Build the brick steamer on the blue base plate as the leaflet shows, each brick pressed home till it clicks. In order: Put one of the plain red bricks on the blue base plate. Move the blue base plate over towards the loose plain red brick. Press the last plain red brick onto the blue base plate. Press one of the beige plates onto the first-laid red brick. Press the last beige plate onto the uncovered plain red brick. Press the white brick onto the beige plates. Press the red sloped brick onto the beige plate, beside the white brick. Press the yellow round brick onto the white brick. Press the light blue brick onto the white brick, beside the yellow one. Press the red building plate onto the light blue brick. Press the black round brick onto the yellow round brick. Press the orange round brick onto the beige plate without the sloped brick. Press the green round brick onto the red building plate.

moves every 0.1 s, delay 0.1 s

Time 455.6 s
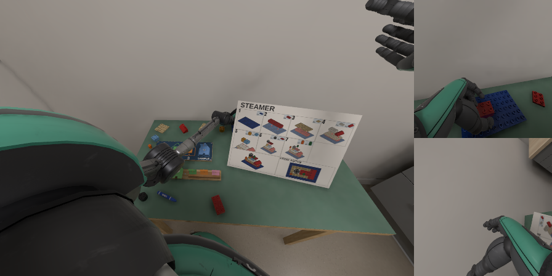C547 R582510334467485593589527536096t515488623i521606624m504606625r487607622l472604602e615551219 L548635401564577498497500400029t515484625i515422626m506456575r490460566l479461560e465589310 E534544

L500504500
hold
hold
Lt500495500i500503500
Lt500493500i500506500
hold
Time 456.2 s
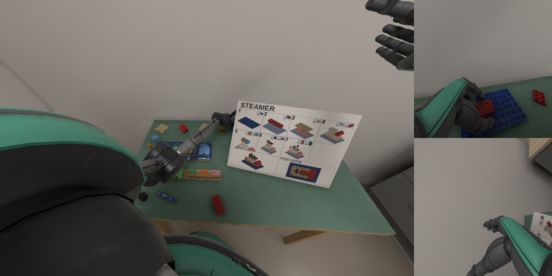C547 R582510334467485593589527536096t515488623i521606624m504606625r487607622l472604602e615551219 L548636401564577498497500400028t515483625i515423626m506456575r490460566l479461560e466588310 E534544

Lt500494500i500506500
Lt500494500i500506500
Lt500494500i500506500
Lt500499499
Lt500489497i501511497m500500498r500500499l500500499
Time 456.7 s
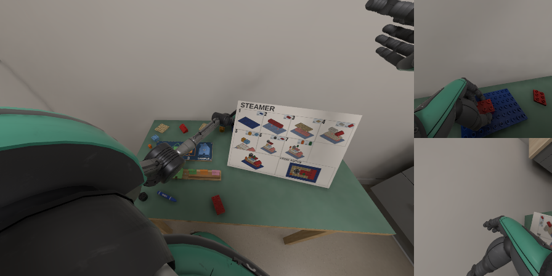C547 R582510334467485593589527536096t515488623i521606624m504606625r487607622l472604602e615551219 L548636401564577498497500400016t515474625i515431626m506457575r490460566l479461560e466588310 E534544

Lt502479493i503520493m500500497r500500497l500500497
Lt503471490i504527490m500500497
L500498500m500500497r500500497l501500497
L499496500m500500497r500500497l501499497
L498493500m500500497
